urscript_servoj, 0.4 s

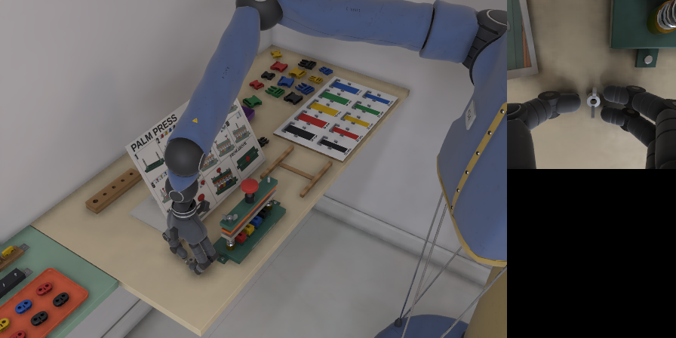R joints 98 10 -120 86 -62 9 23, 804 40 6, 0 0 -100, -80 59 0, 26, tips 0 -25 158, 15 23 160, -15 23 160. Torso joints 694. Camera 604 997 1156, 3 -76 -65, -100 -3 0
servoj([1.7100, 0.1804, -2.0956, 1.5076, -1.0774, 0.1615, 0.3983])
rq_move(212)
set_thumb([0.000, -0.025, 0.158])
set_index([0.015, 0.023, 0.160])
set_middle([-0.015, 0.023, 0.160])
set_torso([0.694])

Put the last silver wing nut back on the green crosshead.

servoj([1.7026, 0.1795, -2.0972, 1.5035, -1.0728, 0.1551, 0.3963])
rq_move(222)
set_thumb([0.000, -0.020, 0.158])
set_index([0.015, 0.018, 0.160])
set_middle([-0.015, 0.018, 0.160])
